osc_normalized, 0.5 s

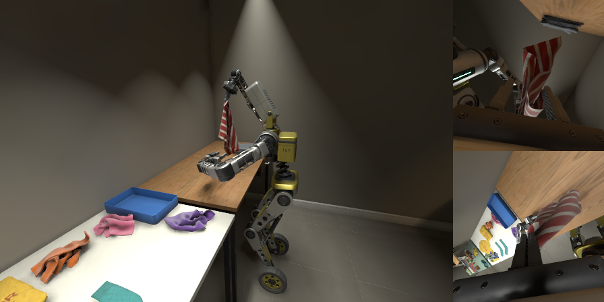R 383 -74 1381, 26 43 -87, -44 -75 -50, 2. L 369 87 1020, -25 -96 12, 97 -26 0, 52. Base. Camera -100 1272 1430, 33 -90 -29, -94 -33 -3

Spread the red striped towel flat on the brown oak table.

[0.000, 0.000, 0.000, 0.000, 0.000, 0.000, 0.97, 0.000, 0.000, 0.000, 0.000, 0.000, 0.000, 0.05, 0.000, 0.000, 0.000]
